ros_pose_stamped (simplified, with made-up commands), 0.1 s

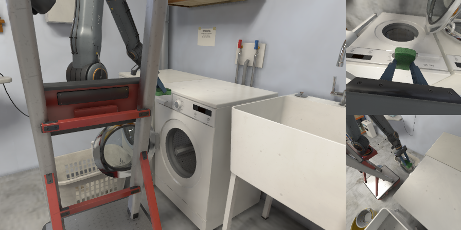R 276 -446 871, 2 -58 -81, 100 3 1, 46. Camera -903 177 1167, 81 -49 -32, -50 -86 3
pose: {position: {x: 0.2756, y: -0.4462, z: 0.8714}, orientation: {x: 0.663, y: 0.682, z: -0.211, w: 0.223}}
gripper: {position: 0.0462}

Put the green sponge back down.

pose: {position: {x: 0.2706, y: -0.4836, z: 0.9051}, orientation: {x: 0.654, y: 0.685, z: -0.217, w: 0.234}}
gripper: {position: 0.0443}
